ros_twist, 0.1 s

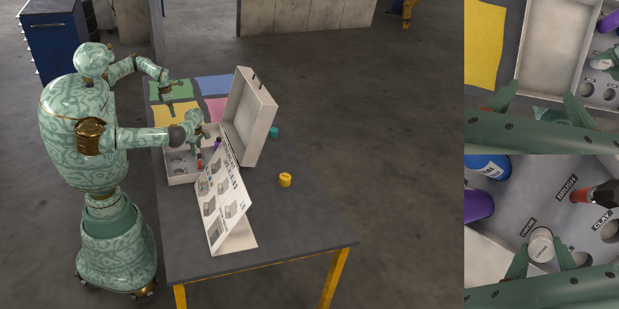R 489 42 69, -1 -1 -100, -64 -77 1, 41. L 403 231 214, 18 -1 -98, -1 -100 0, 79. Base. Camera 292 -1382 1160, 21 76 -61, 97 -25 1

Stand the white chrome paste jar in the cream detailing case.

right_twist: {linear: {x: 0.001, y: -0.004, z: -0.029}, angular: {x: 0.00, y: 0.00, z: 0.00}}
right_gripper: {position: 0.036}
left_twist: {linear: {x: 0.000, y: 0.000, z: 0.000}, angular: {x: 0.00, y: 0.00, z: 0.00}}
left_gripper: {position: 0.079}
cmd_vel: {linear: {x: 0.000, y: 0.000}, angular: {z: 0.00}}
